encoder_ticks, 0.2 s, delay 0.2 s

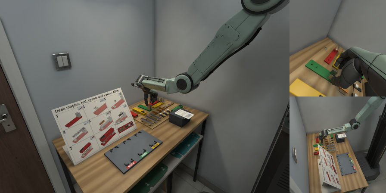R joints 0 30 55 -38 -79 91, 703 -128 858, 9 -1 -100, 9 -100 2, 38, tips 19 27 149, 31 84 150, 9 85 150, -13 48 80. Torso joints 767. Base. Camera -30 630 1383, 66 -63 -41, -70 -71 -2
2053,2389,2675,1611,1154,3089,38,19,27,149,31,84,150,9,85,150,-13,48,80,767,0,0,2048

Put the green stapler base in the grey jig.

2054,2390,2666,1610,1161,3094,39,19,27,149,31,85,150,8,86,150,-13,49,80,767,0,0,2048
